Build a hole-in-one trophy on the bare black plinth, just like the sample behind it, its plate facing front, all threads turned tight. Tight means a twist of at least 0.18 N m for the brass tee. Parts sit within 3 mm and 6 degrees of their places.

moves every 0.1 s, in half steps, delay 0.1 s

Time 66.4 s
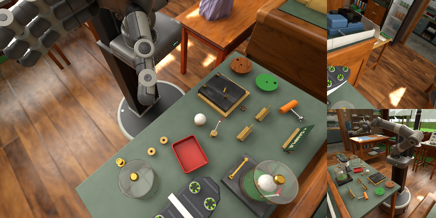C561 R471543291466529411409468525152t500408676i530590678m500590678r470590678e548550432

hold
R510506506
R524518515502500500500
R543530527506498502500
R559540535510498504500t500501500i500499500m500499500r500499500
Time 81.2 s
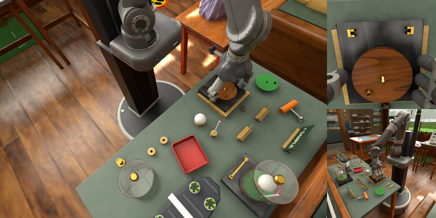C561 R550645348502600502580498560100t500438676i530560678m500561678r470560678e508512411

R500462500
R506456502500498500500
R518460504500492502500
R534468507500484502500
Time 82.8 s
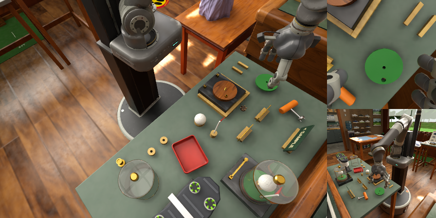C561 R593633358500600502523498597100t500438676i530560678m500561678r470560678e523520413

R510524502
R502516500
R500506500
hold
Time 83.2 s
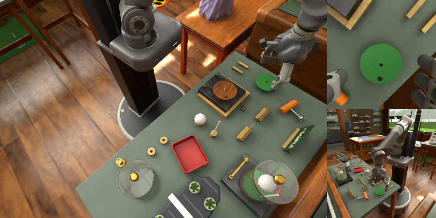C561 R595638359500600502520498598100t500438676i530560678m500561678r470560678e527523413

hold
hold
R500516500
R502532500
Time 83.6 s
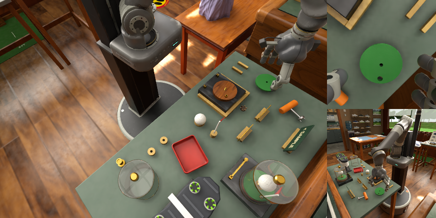C561 R595638359500600502520498598100t500438676i530560678m500561678r470560678e527523413

R502540500498498500500
R502540500
R500532502e518514504
R500526500
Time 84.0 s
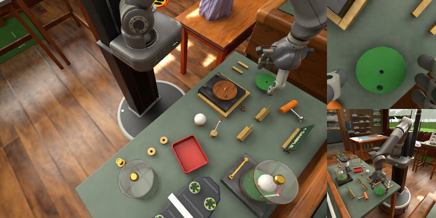C561 R596647359500600502519498598100t500438676i530560678m500561678r470560678e531526412

R500522500
R500518500
R500510500
hold
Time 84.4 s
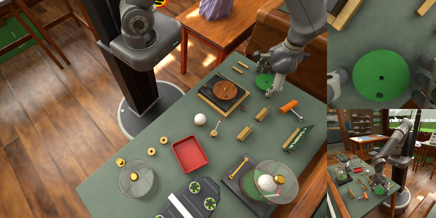C561 R596651359500600502519498598100t500438676i530560678m500561678r470560678e533528413

hold
Rt500504500i500496500m500496500r500496500
Rt500512500i500488500m500489500r500488500
Rm500489500
Ri500488500m500489500r500488500
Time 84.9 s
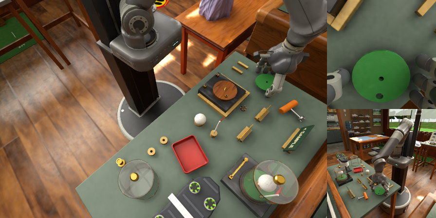C561 R596651359500600502519498598089t500443676i530554678m500555678r470554678e533528413

Rt500499500i500495500m500500499r500495500
Rt500496500m500498500
Rt500508499i500494499m500492499r500494499
Rt500521497i500488498m500485499r500488498
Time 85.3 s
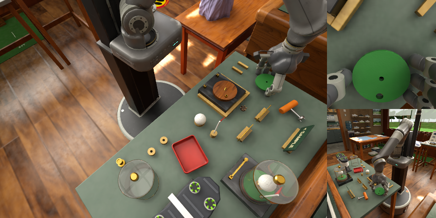C561 R596651359500600501519498598085t500444676i530547678m500552678r470547678e533528413

Rt500531495i500484498m500482498r500484498
Rm500481498
Rt500532494i500484498m500476497r500485498
Rt500530495
Rt500529495i500485498m500477497r500487498
R498498500t500527496i500487498m500479498r500488498
R496482498500502500500t500526496r500489498
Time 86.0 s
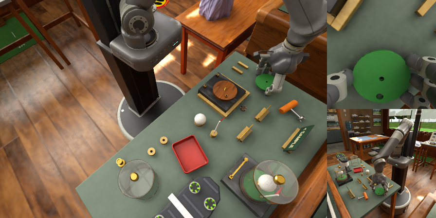C561 R596651359500600502519498598079t500448675i530541678m500551678r470540678e533528413

R492466498500506500500t500525496i500488498m500480498
R480460496500518500500
R466462493502532500500
R454464489502546500500e470478515
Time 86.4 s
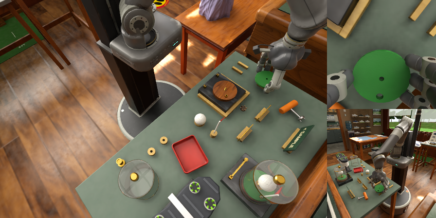C561 R592644358501600502529498596079t500448675i530541678m500551678r470540678e529525413

R444468487500554502500
R442472489500556502500
R438476487500556500500
R436480485500556500500e468482513
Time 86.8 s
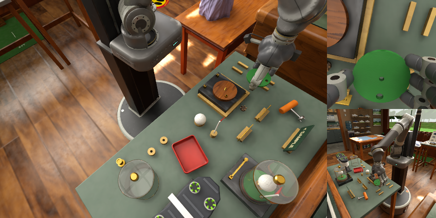C561 R578637355502600501569498572079t500448675i530541678m500551678r470540678e519518417

R436482485502556502500e474486515
R438486487502556502500e474488513
R434490484500556502500e474488511
R434494484500554502500e478490511
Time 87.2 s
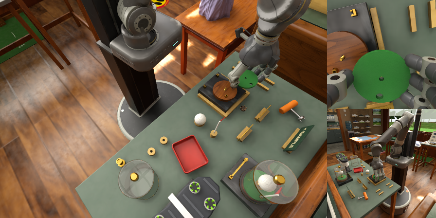C561 R566634352503600501591497540079t500448675i530541678m500551678r470540678e514515419

R440498487502550502500e486496512
R448508487502542502500
R456516489500532502500
R472522493500518502500
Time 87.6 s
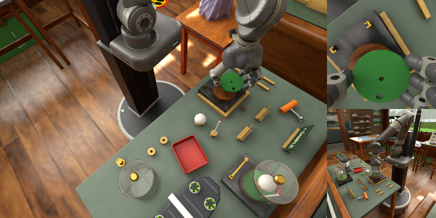C561 R553635349503600501600497505079t500448675i530541678m500551678r470540678e510514421

R488524498500508502500
R496518500
hold
R500498500
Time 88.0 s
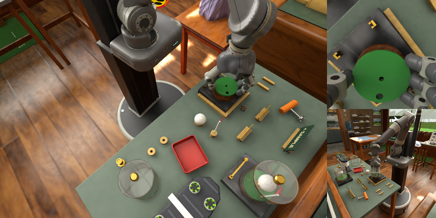C561 R550639348502600501600498499079t500448675i530541678m500551678r470540678e512515421

hold
hold
R500500500
R500502500
R502506500
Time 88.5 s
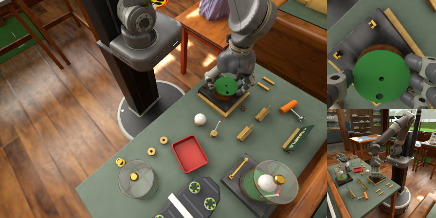C561 R550639348502600501600498499079t500448675i530541678m500551678r470540678e512515421

R502508500500498500500
R502508500
R500508500
R500510500
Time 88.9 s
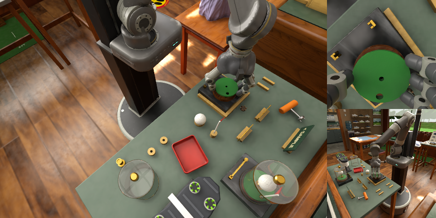C561 R551640348502600501600498500079t500448675i530541678m500551678r470540678e513516420

R500510500
R500508500
R500508500
R500510500
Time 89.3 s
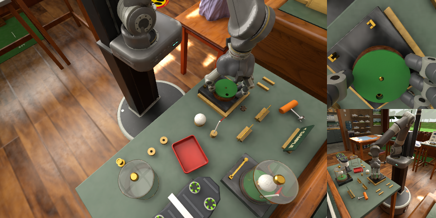C561 R551642348502600501600498500079t500448675i530541678m500551678r470540678e514516420

R500500500
hold
hold
hold
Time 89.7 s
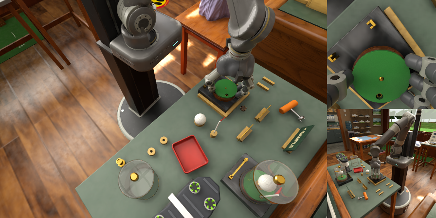C561 R551643348502600501600498500079t500448675i530541678m500551678r470540678e515516420

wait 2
Rt500523497i500489498m500482498r500491499
Rt500510499i500495499m500492499r500496499
Rt500499500i500501500m500501500r500501500
Rt500498500i500502500m500502500r500502500
Rt500497500i500503500m500503500r500503500
Rt500497500i500504500m500504500r500504500
Rt500492500i500515500m500509500r500516500
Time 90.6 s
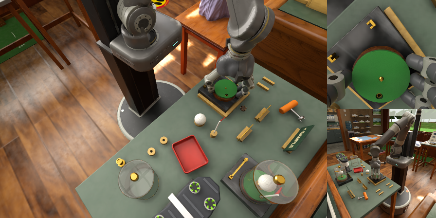C561 R551643348502600501600498500086t500444675i530544678m500554678r470543678e515516420

Rt500491500m500506500
Rt500495500i500510500m500502500r500511500
Rt500501500
hold
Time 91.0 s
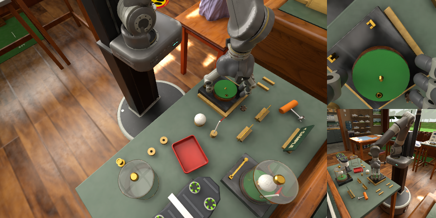C561 R551643348502600501600498500098t500438675i530557678m500559678r470557678e515516420

R500488500
R500470500
R500462500
R500466500
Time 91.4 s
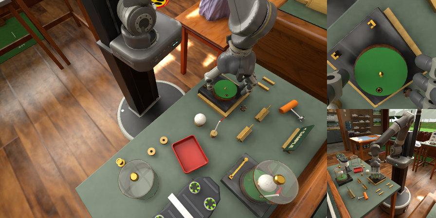C561 R551637348502600501600498500095t500440675i530557678m500558678r470557678e510514420

R500480500
hold
hold
hold
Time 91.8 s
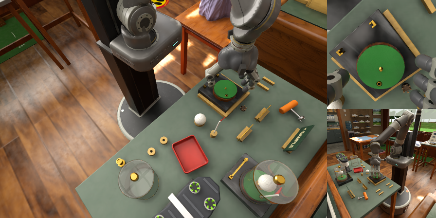C561 R551635348502600501600498500095t500440675i530557678m500558678r470557678e509513421

Rt500497501i500507501m500502500r500507501
Rt500488503i500525499m500511502r500525500
Rt500477503i500543493m500523502r500543494
Rt500474501i500550486m500528500r500550486
Rt500477498i500542482m500521498r500540483
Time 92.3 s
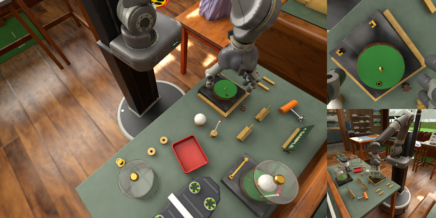C561 R551635348502600501600498500126t500425679i530588676m500574680r470588677e509513421

Rt500487498i500527484m500511498r500526484
Rt500493498i500514490r500514489
hold
Rr500504497
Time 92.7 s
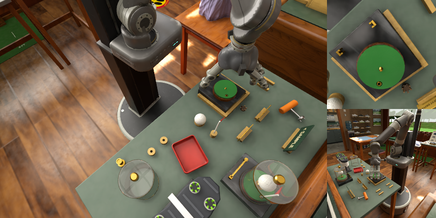C561 R551635348502600501600498500152t500408677i530624658m500590678r470622659e509513421

R486498494
R468498485500498500500e488494494
R445494477500492500500
R427492470500486500500
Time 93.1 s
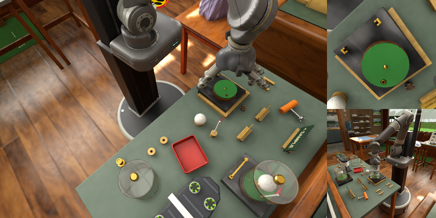C561 R546634346502600501600498501152t500407676i530625657m500591678r470625657e505512418

R442494479500488500500e451478469
R476498491e463486473
R498500500e469490475
Re471492475
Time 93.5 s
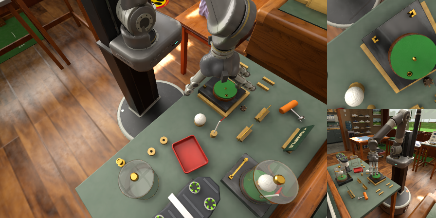C561 R536633342503600502600497508152t500407676i530625657m500590678r470625657e497508413

Re473492475
Re473494477
Re474496479
Re478496482
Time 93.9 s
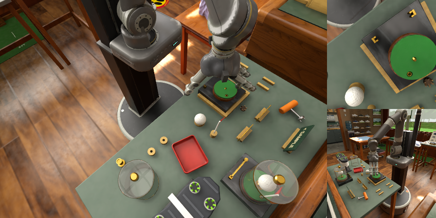C561 R537633342502600501600498508152t500407676i530625657m500590678r470625657e489506406

Re482496484
Re484498486
Re486498488
Re488500490
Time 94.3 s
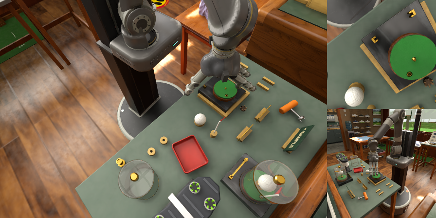C561 R537633342502600501600498508152t500407676i530625657m500590678r470625657e486506404

hold
Re492500492
hold
Re492498492
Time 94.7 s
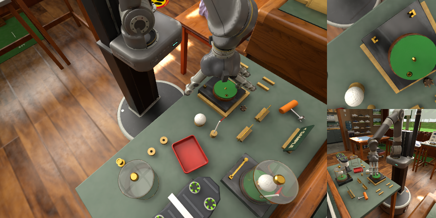C561 R537633342502600501600498508152t500407676i530625657m500590678r470625657e484505402

hold
hold
Re494500494
hold
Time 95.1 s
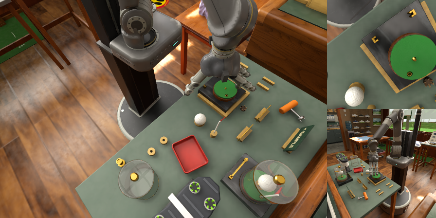C561 R536633342502600501600498508152t500407676i530625657m500590678r470625657e483505401

hold
hold
Re492500494
hold
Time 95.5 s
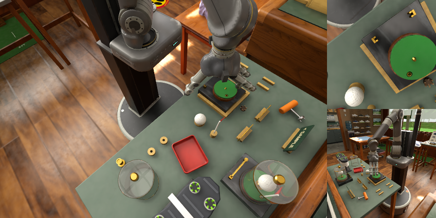C561 R537633342502600501600498508152t500407676i530625657m500590678r470625657e482505400

hold
hold
hold
Re494500494
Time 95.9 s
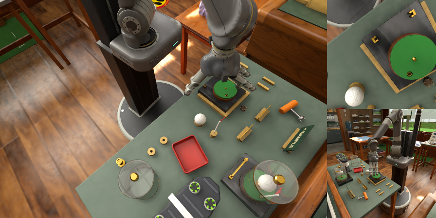C561 R537633342502600501600498508152t500407676i530625657m500590678r470625657e481505399

hold
hold
hold
hold
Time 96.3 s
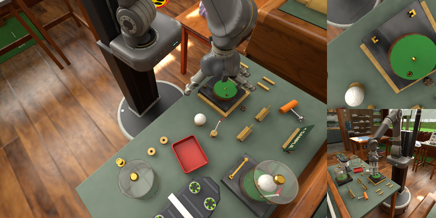C561 R536633342502600501600498508152t500407676i530625657m500590678r470625657e480505398

hold
Re494500494
hold
hold
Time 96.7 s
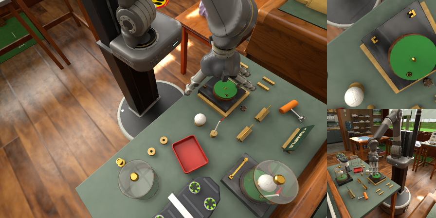C561 R537633342502600501600498508152t500407676i530625657m500590678r470625657e480505398

hold
hold
hold
Re494500494
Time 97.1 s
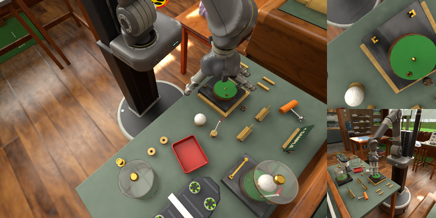C561 R537633342502600501600498508152t500407676i530625657m500590678r470625657e480505398

hold
hold
hold
hold
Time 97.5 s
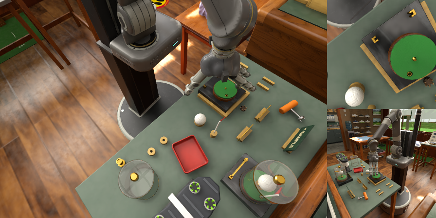C561 R537633342502600501600498508152t500407676i530625657m500590678r470625657e479505397

R496498498t500503500m500497500e492500496
R462494483500488500500t500512500m500488500
R421488466500476500500
R397484456502470498500t500510499m500489499
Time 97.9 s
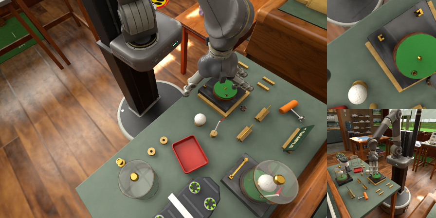C561 R532633340502600501599498513145t500414677i530625657m500583679r470625657e478505397

R403482456502470498500t500508499m500490499
R411484454500470500500t500507500m500489500
R409484452500470502500t500507500m500488500
R409484448500472502500t500507500m500487500
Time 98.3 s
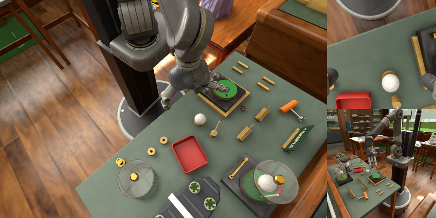C561 R510629330503600502593496537122t500424676i530625657m500570678r470625657e473504402

R411484446500472500500t500507500m500488500
R411484446500470500500t500507499m500488500
R411486444500470500500t500508499m500488500
R415488442500472500500t500509499m500488500
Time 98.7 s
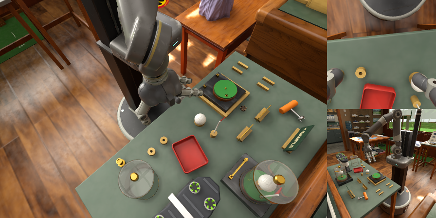C561 R490625318503600504582495557100t500432676i530625657m500555678r470625657e472505399

R417490440500472502500t500509500m500488500
R417492438500470502500t500510500m500488500
R419494436500472500500t500510500m500488500
R427498438498474500500t500510500m500488500e479512448
